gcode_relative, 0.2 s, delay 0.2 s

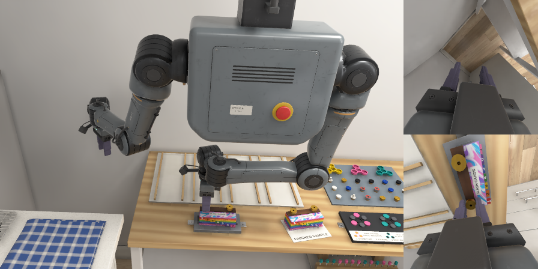R 153 90 839, 0 0 -100, -100 7 0, 25. L 466 527 851, 0 0 -100, -80 -60 0, 47. Base. Camera -809 143 1692, 86 -2 -51, 0 -100 5

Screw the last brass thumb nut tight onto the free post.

T1 G91 G1 X0.0 Y0.0 Z0.3 A-0.1 B0.0 C0.2 S34.4
